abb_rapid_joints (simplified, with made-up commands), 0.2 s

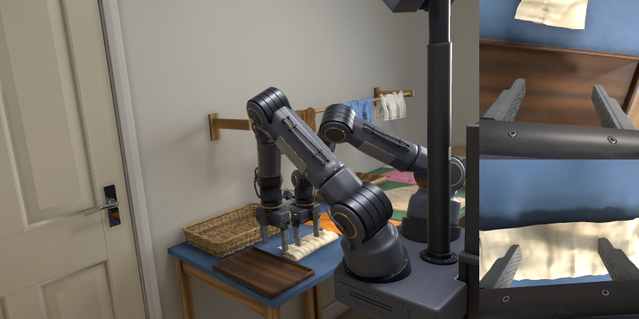R joints -54 75 -57 97 53 47 -21, 470 -66 34, 0 0 -100, 1 -100 0, 92. L joints -9 43 4 106 -35 41 -49, 447 120 82, 0 0 -100, -100 -1 0, 80. Torso joints 524. Base. Camera -471 996 631, 75 -63 -20, -65 -76 -9
T_ROB_R: MoveAbsJ [-53.7,74.5,-57.4,96.9,53.4,47.5,-21.0], v10, fine, tool0;
T_ROB_R: g_MoveTo 92.5;
T_ROB_L: MoveAbsJ [-8.6,42.7,4.1,105.7,-35.1,41.3,-49.3], v10, fine, tool0;
T_ROB_L: g_MoveTo 80.2;
Set_torso [523.9];
Set_base [0.0,0.0,0.0];

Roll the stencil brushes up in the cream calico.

T_ROB_R: MoveAbsJ [-55.0,73.6,-56.8,99.9,53.9,45.8,-21.7], v80, fine, tool0;
Set_base [0.1,-0.2,0.0];
